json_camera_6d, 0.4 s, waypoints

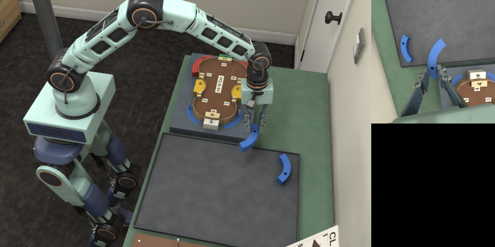R 232 9 1357, 8 72 69, -99 1 11, 24. Base. Camera 1150, 0 -66 -75
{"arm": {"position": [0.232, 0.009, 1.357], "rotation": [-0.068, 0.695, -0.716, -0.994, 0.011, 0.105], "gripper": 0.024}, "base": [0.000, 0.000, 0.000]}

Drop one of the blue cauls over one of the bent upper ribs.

{"arm": {"position": [0.208, -0.071, 1.432], "rotation": [-0.187, 0.685, -0.704, -0.980, -0.080, 0.182], "gripper": 0.013}, "base": [0.000, 0.000, 0.000]}
